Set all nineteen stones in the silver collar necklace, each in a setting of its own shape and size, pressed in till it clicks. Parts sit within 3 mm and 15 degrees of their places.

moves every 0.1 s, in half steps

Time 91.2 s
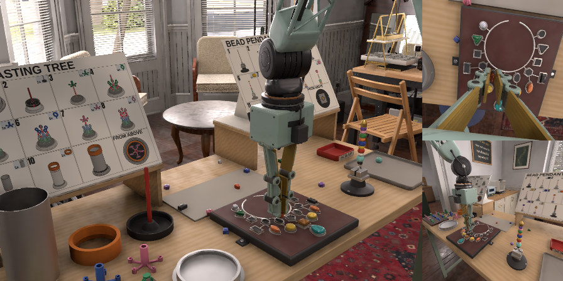C519 R535621480500600500577500564011e558446406

R500500500
hold
R500502500
R500506500
R500512498
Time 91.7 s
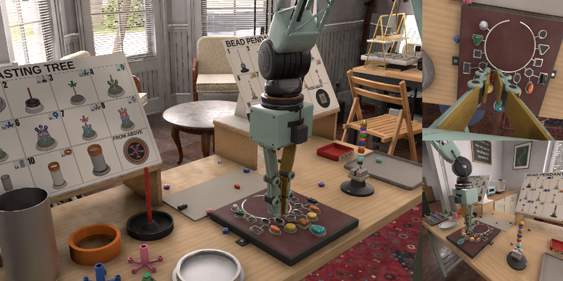C519 R535621480500600500577500564011e558446407

R500514498
R500512500502500500500
R500510500
R500510500
R500510500
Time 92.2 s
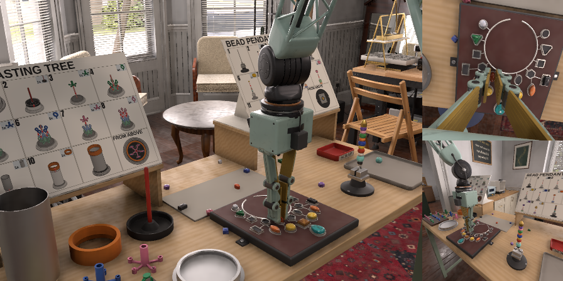C519 R535624479500600501577500564011e557447409

R500514500
R500518500
R502520498
hold
R502516498
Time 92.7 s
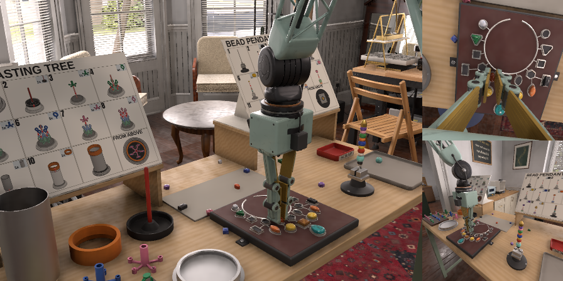C519 R535624480500600501577500564011e557447409

R500508498
R500500498
R502498498
hold
hold
R500500500500500500500
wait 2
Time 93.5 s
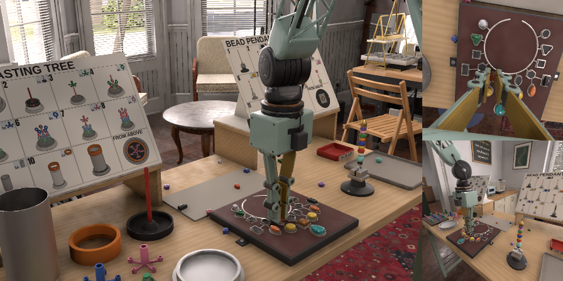C519 R535624480500600501577500564011e557447409

hold
R500500500500500500510
R500500500500500500505
hold
hold
R500496500
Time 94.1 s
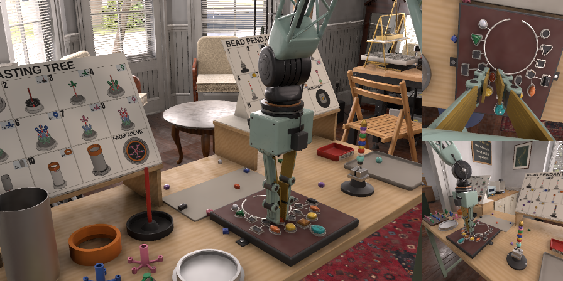C519 R535624480500600501577500564017e557447409

R500482500
R495466511
R483454546498502500500
R469458581498504500504
R460474602498506500500
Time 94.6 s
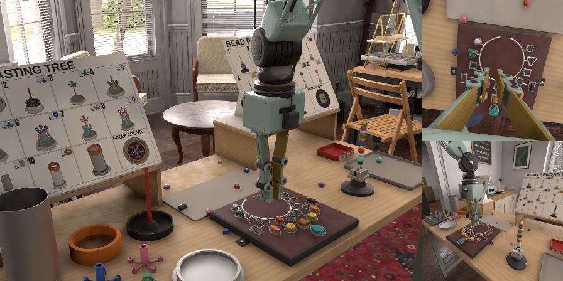C519 R531615491500600500578500562017e557447409

R458488608500506500500
R457498612500506500500
R457504614502506500500
R457510614504508500500
R458516608504508500500
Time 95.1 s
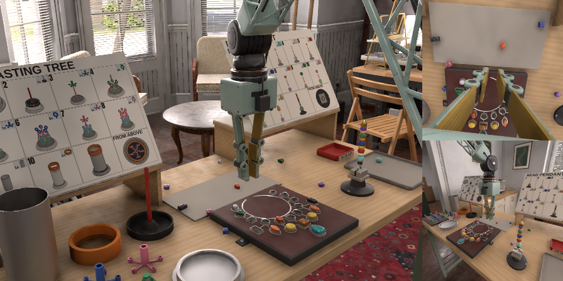C519 R520615519501600498582501557021e550461427

R463522596504508500500
R471528575506506503500
R481530546506504503500
R491524523
hold
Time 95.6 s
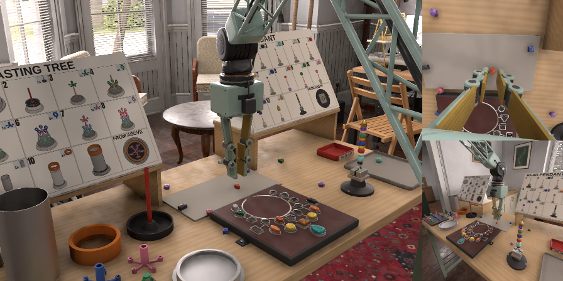C519 R515620533500600498584501554021e546473439

R500504502
hold
hold
R500514498
R498526498500498500500
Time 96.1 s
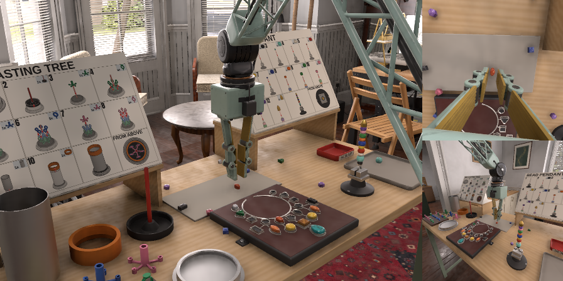C519 R515622533500600500584500554021e546473439

R498538500
R498534502
R500524500
R500512500
R500502500
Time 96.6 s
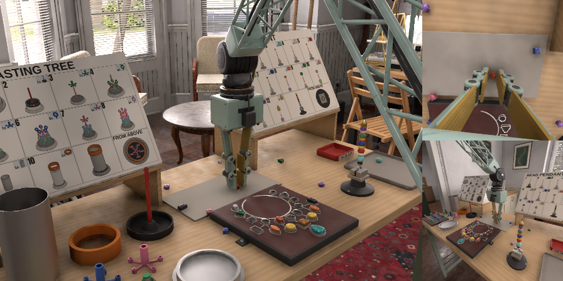C519 R515629533500600500584500555021e545476442

hold
R500500500502498500486
hold
R500500500500500500500
hold
hold
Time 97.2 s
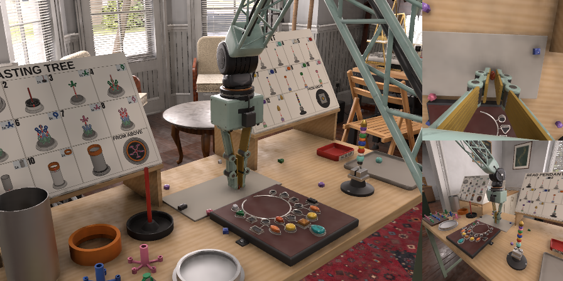C519 R515629533500600500583500555012e545475441

hold
R500498500500500500494
R500488500
R502476496
R514454481
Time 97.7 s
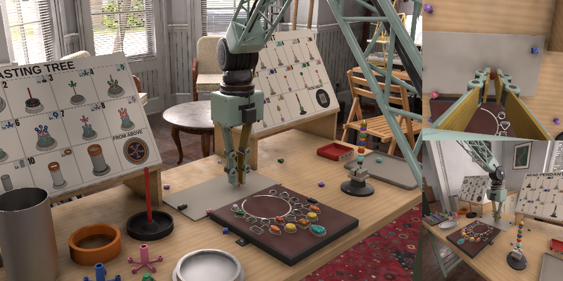C519 R515625532500600500583500555011e545474440

R531442461500498500500
R545444441500496500500
R554462430498496500500
R561480424496496500500
R561486422496496498500
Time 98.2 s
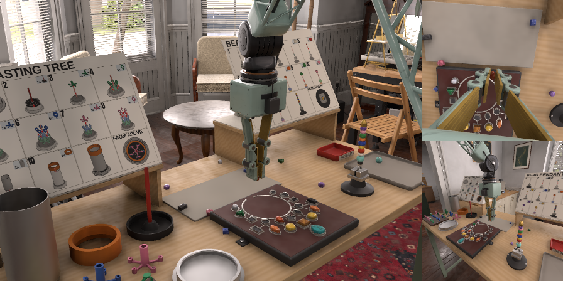C519 R528615516499600502581500558011e553459426

R561494420494494497500
R561498420
R563506421496496498500
R559512422496494498500
R554518430496494498500
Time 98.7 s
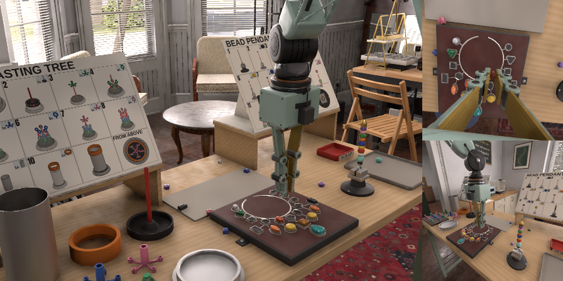C519 R543616496499600502578500562011e562449413

R545524443496496498500
R528526463
R514522483496498498500
R505512494
hold
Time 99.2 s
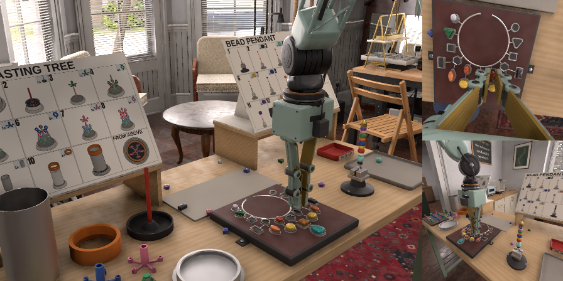C519 R549621489500600500577500563011e564448412

hold
hold
R500488500
R506478503
R536470518
R570476538
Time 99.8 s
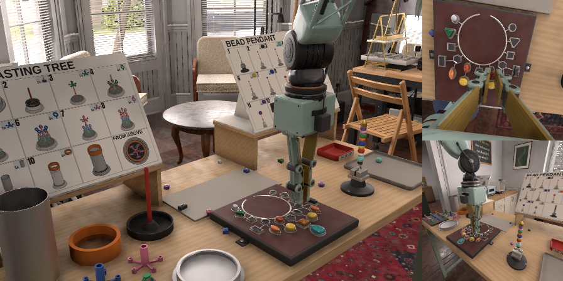C519 R551617490500600501577499563011e566447410

R593488547
R597504549
R597520549
R591534546
R572552536
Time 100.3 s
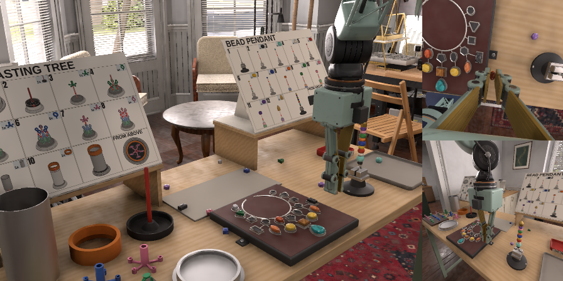C519 R575619502498600499577502563011e579451419

R550560524
R526552515
R511534505
R502518500
R498512498502500498510
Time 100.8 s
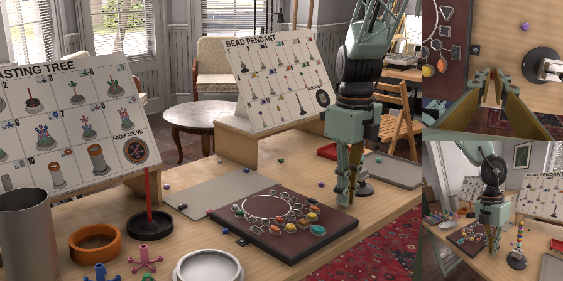C519 R583629506500600499577501563011e582457427

R498506500502500500508
R500502500
hold
hold
hold
R500488500
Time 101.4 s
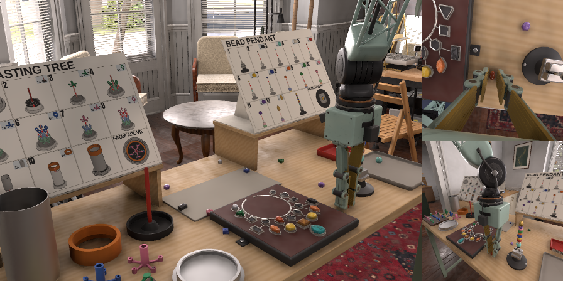C519 R583630506500600501577500563020e582457427

R500474500
R500460500
R500460500500502500500
R500474498
R500492498498502500500
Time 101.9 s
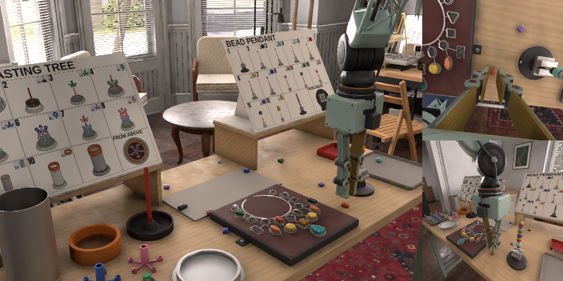C519 R583622505500600501578500563020e582453422

hold
hold
hold
R500514500
R500526500
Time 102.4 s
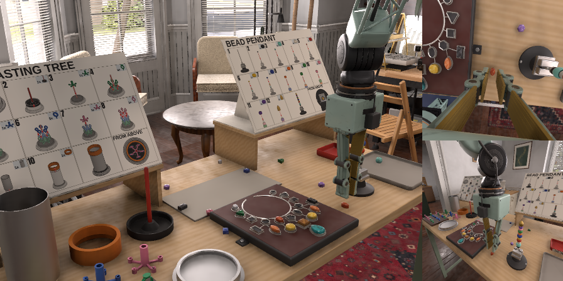C519 R583623505500600500578500562020e582454423

R500536500
R500532500
R500524500
R500512500
R500504500
